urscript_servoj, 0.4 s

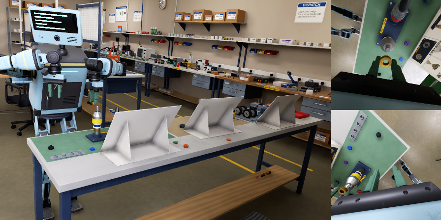R joints 125 34 -84 96 -79 101 100, 502 -158 1090, 1 0 -100, -59 -80 -1, 36. L joints 122 11 -86 70 -84 98 159, 564 42 1057, 0 0 -100, 99 16 0, 31. Torso joints 434. Base. Camera 2032 -563 1438, -77 59 -25, 59 80 9
servoj([2.1822, 0.5939, -1.4591, 1.6739, -1.3820, 1.7677, 1.7454]) # right
rq_move(171) # right
servoj([2.1309, 0.2000, -1.5094, 1.2237, -1.4614, 1.7056, 2.7673]) # left
rq_move(183) # left
set_torso([0.434])
set_base([0.000, 0.000, 0.0000])

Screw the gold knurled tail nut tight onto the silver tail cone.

servoj([2.1285, 0.1879, -1.5132, 1.2143, -1.4653, 1.7028, 2.7802]) # left
rq_move(255) # left
